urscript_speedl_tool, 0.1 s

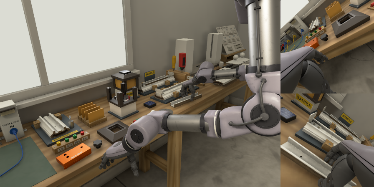R 278 498 1142, -1 100 0, -58 0 82, 45, tips 15 16 124, 23 77 125, 5 76 126, -13 77 122, -34 75 109. L -84 519 572, 0 100 0, 85 0 -53, 96, tips 15 12 123, 26 -105 124, 5 -106 125, -16 -106 122, -40 -102 103. Base. Camera 1264, -1 37 93, 100 4 0

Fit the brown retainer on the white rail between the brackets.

speedl(in_tool([0.000, 0.000, 0.000, 0.00, 0.00, 0.00]), a=5) # right
rq_move(157) # right
set_thumb([0.001, 0.012, 0.000]) # right
set_index([-0.001, -0.013, 0.000]) # right
set_middle([0.000, -0.017, 0.000]) # right
set_ring([0.001, -0.013, 0.000]) # right
set_little([0.004, -0.017, 0.000]) # right
speedl(in_tool([0.000, 0.000, 0.000, 0.00, 0.00, 0.00]), a=5) # left
rq_move(0) # left
set_thumb([0.000, 0.000, 0.000]) # left
set_index([0.000, 0.000, 0.000]) # left
set_middle([0.000, 0.000, 0.000]) # left
set_ring([0.000, 0.000, 0.000]) # left
set_little([0.000, 0.000, 0.000]) # left
set_base([0.000, 0.000, 0.00])
